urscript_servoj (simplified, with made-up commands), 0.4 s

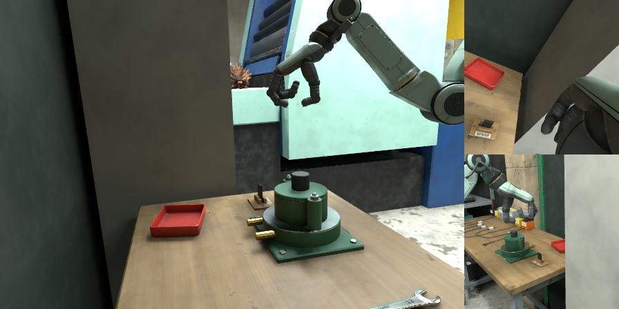R joints 17 21 118 2 -102 3, 622 -135 1049, 2 5 -100, 95 -31 0, 19, tips 22 27 129, 24 77 130, 8 52 89, -13 48 80. Torso joints 693. Camera 896 643 1110, -14 -97 -21, -99 15 -5
servoj([0.2996, 0.3701, 2.0652, 0.0378, -1.7849, 0.0543])
rq_move(213)
set_thumb([0.022, 0.027, 0.129])
set_index([0.024, 0.077, 0.130])
set_middle([0.008, 0.052, 0.089])
set_ring([-0.013, 0.048, 0.080])
set_torso([0.693])

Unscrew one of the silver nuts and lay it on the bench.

servoj([0.1130, 0.3541, 2.0176, -0.1287, -1.7260, 0.2802])
rq_move(231)
set_thumb([0.022, 0.034, 0.128])
set_index([0.024, 0.076, 0.130])
